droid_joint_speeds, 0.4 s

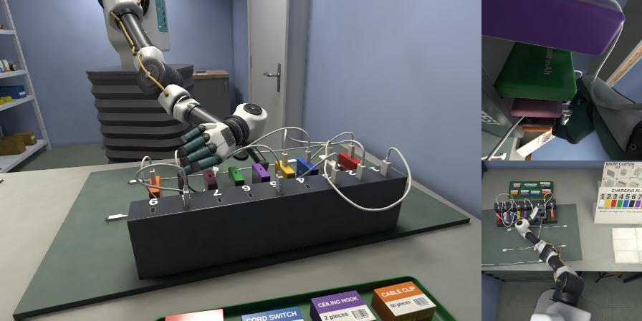R joints 30 29 34 -58 -89 50, 326 -672 130, -81 -45 -36, 34 -88 33, 11, tips 16 28 106, 17 65 108, 7 43 74, -10 41 65, -22 39 59. Torso joints 437. Base. Camera 509 -1110 347, -13 91 -39, 99 13 -2

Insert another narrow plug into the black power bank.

[0.11, -0.04, -0.11, -0.06, 0.00, 0.01, 0.84, 0.000, 0.000, 0.000, 0.000, 0.000, 0.000, -0.002, 0.002, 0.002, 0.000, -0.002, 0.000, 0.000, 0.000, 0.000, 0.000, 0.000, 0.000, 0.000]
